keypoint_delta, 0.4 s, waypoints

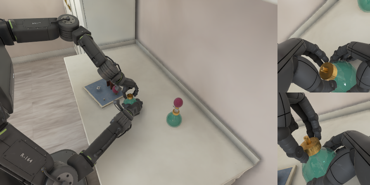R -28 643 637, -32 47 82, 93 -2 37, 64, tips 13 1 105, 18 77 106, 4 80 106, -10 77 103, -23 77 91. L -29 598 642, -1 100 -1, -86 -1 -51, 35, tips 12 -16 104, 20 -63 105, 6 -63 105, -8 -34 56, -18 -33 50. Base. Camera 1446, 2 67 74, 100 -2 0

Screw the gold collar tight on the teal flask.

R500501500514499505486501494t502544490i497474497m499487499r502492500l500500500 L500499498528501491473500516t500497500i500506500m500508500r500500500l500500500 B500500500
